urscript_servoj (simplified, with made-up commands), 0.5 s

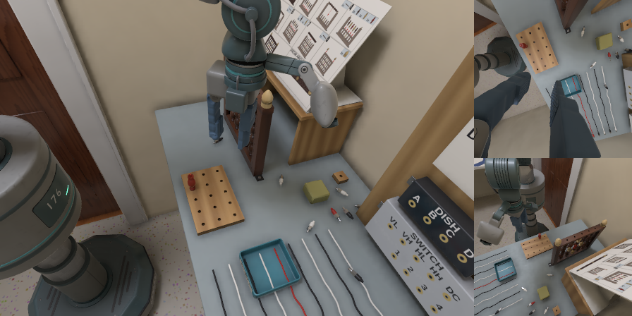R joints 3 33 86 0 62 110, 632 -37 319, -1 0 -100, 92 -39 -1, 40. Torso joints 269. Camera 591 -421 690, 6 67 -74, 100 -6 4
servoj([0.0588, 0.5734, 1.4995, -0.0061, 1.0742, 1.9199])
rq_move(142)
set_torso([0.269])

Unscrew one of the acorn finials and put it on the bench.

servoj([-0.1130, 0.7147, 1.1780, -0.0087, 1.2539, 2.7705])
